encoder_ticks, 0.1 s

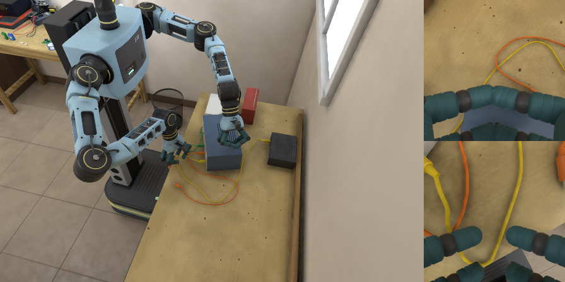R joints 55 59 -87 133 -135 85 14, 352 -197 28, 20 -10 -97, -46 -89 0, 18, tips 19 -17 109, 19 17 109, -19 17 109, -19 -17 109. L joints 86 -2 -97 60 87 -49 94, 572 -157 139, 29 -47 -84, -86 -50 -2, 0, tips 19 3 108, 19 -6 110, -19 -5 107, -19 5 107. Torso joints 704. Base. Camera 653 -798 946, -16 62 -77, 96 28 2
2669,2724,1060,3561,510,3019,2206,18,19,-17,109,19,17,109,-19,17,109,-19,-17,109,3026,2028,941,2736,3036,1495,3114,0,19,3,108,19,-6,110,-19,-5,107,-19,5,107,704,0,0,2048

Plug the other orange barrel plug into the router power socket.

2700,2824,1100,3493,666,2924,1978,18,19,-17,109,19,17,109,-19,17,109,-19,-17,109,3025,2027,941,2734,3036,1495,3114,0,19,-8,98,19,13,91,-19,10,93,-19,-10,94,704,0,0,2048
